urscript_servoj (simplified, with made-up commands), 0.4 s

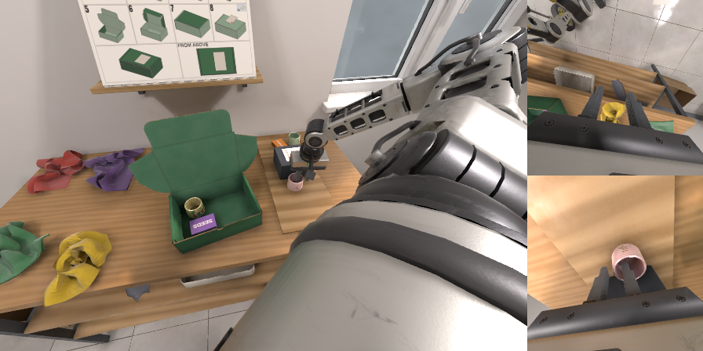R joints 18 100 -58 110 73 -46 69, 292 -504 56, 12 -12 -98, 71 71 0, 24. L joints 47 74 -49 124 84 -83 6, 368 273 170, 10 -19 -98, 63 77 -9, 40. Torso joints 436. Base. Head -49 45. Camera 93 -61 531, 46 -53 -71, -75 -66 0
right: servoj([0.3207, 1.7474, -1.0060, 1.9266, 1.2827, -0.7999, 1.1971])
right: rq_move(199)
left: servoj([0.8134, 1.2848, -0.8546, 2.1556, 1.4615, -1.4487, 0.1083])
left: rq_move(162)
set_torso([0.436])
set_base([0.000, 0.000, 0.0000])
set_head([-0.8544, 0.7860])

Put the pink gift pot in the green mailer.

right: servoj([0.3181, 1.7435, -1.0092, 1.9234, 1.2764, -0.7953, 1.2011])
right: rq_move(255)
set_base([0.000, 0.000, 0.0003])
set_head([-0.8514, 0.7861])
